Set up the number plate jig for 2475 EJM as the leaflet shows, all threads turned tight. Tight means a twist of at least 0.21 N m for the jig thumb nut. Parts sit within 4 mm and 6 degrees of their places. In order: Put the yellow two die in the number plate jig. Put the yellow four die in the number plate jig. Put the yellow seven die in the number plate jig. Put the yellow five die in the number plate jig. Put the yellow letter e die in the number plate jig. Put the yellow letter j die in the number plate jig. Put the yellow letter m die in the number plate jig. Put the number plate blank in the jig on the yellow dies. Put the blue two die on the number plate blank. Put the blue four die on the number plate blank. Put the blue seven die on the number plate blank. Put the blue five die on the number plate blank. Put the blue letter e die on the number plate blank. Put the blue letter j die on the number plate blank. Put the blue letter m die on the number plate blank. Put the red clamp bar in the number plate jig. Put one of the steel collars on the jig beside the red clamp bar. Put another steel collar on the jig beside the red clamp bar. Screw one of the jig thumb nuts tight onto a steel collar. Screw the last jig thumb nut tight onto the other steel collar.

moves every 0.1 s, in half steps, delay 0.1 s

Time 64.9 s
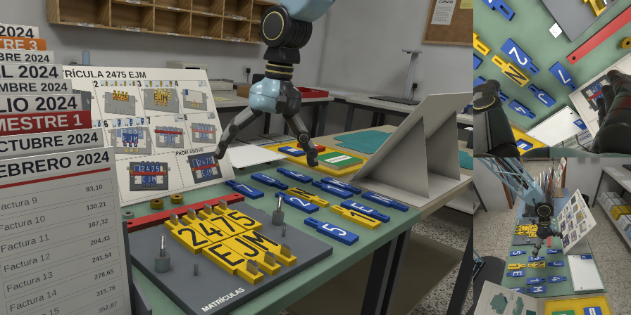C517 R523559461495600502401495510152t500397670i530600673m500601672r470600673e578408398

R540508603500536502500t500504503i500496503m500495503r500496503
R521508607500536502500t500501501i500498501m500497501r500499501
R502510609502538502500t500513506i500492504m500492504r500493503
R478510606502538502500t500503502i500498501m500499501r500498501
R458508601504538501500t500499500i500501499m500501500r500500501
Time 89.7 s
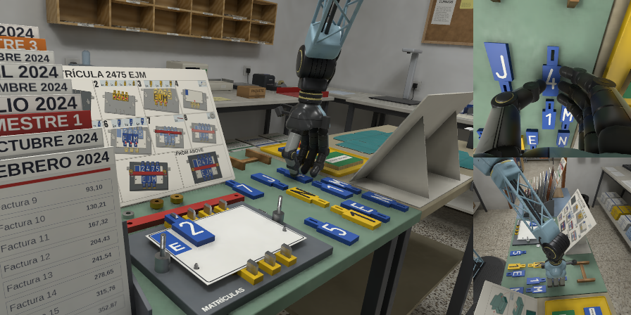C517 R546576491500600501572500570017t500479676i530519678m500519678r470520678e556431403

Rt500505500i500495500m500495500r500496500
Ri500495500m500495500r500496500
Rt500501500i500499500m500499500r500496500
Rm500498499r500500501
Rt500512495i500493497m500493497r500495498
R500498500t500523489i500487495m500487495r500488495
R497484497t500532483i500482492m500482492r500483492
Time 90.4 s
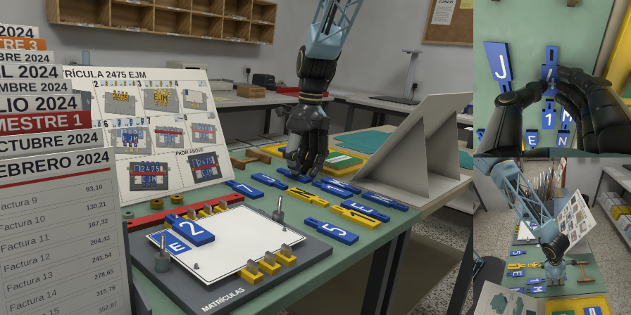C517 R546576491500600501572500570012t500481676i530516678m500516678r470517678e556431403

R492466488
R480456463
R464458434e471446448
R450468413
R444478403
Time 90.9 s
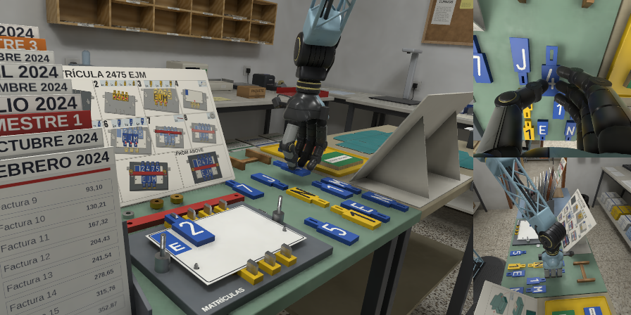C517 R538567476499600501572499570012t500481676i530516678m500516678r470516678e551420394

R443486399
R443488399
R442490396
R442490396
R442490396
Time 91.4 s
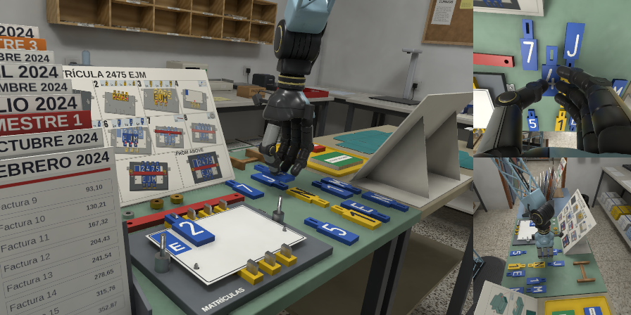C517 R523564450500600501572499570012t500481676i530516678m500516678r470516678e543409377

R443490397
R443492399
R443492399
R442492396498500500500
R442492396
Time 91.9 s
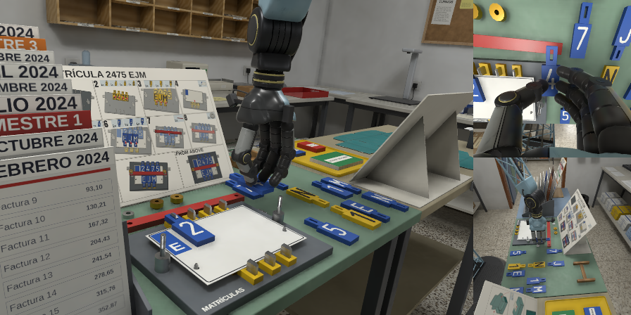C517 R508562423500600501572500570012t500481676i530516678m500516678r470516678e536402360

R443492397
R443494399
R446496404498500500500
R450500413
R464510434
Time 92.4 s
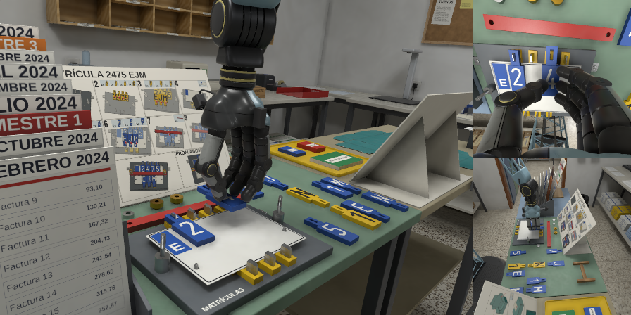C517 R495561399500600500572500570012t500481676i530516678m500516678r470516678e530398343

R477516456
R488514479
hold
hold
hold
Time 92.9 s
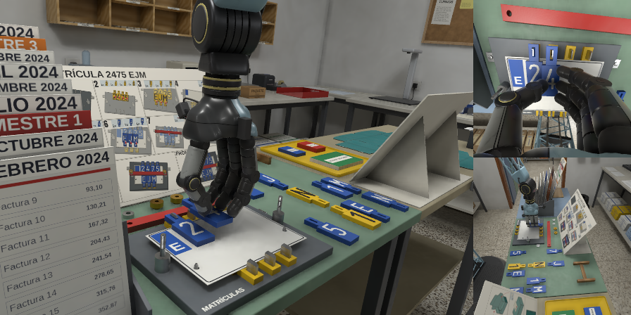C517 R492564395500600500572500570012t500481676i530516678m500516678r470516678e528399340

hold
R502502500
R502506500502502502500
R502512500
R502516500
R502518500
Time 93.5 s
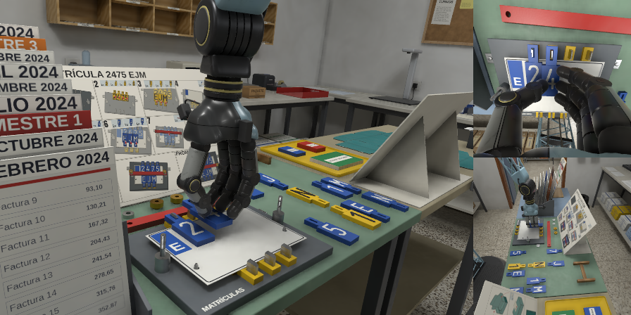C517 R492565395499600501572500569012t500481676i530516678m500516678r470516678e527400342

R500518500i500482493r500484493
R500514500t500524488i500487495m500487495r500488495
R500508500t500509496i500497498m500497498r500497498
Rt500498499i500503499m500503499r500503499
R500500500t500496500i500504500m500504500r500504500
